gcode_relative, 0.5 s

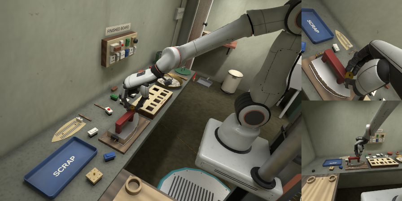R 534 125 140, 0 0 -100, 92 38 0, 17, tips 22 47 176, 34 86 178, 9 86 177, -14 61 80, -31 59 72. Camera 256 733 642, 26 -79 -56, -89 -41 17

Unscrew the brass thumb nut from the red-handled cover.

G91 G1 X1.6 Y0.1 Z0.3 A0.1 B-0.1 C2.6 S2.9
M100 (thumb) -1.2 -2.6 0.8
M100 (index) -0.1 1.1 0.8
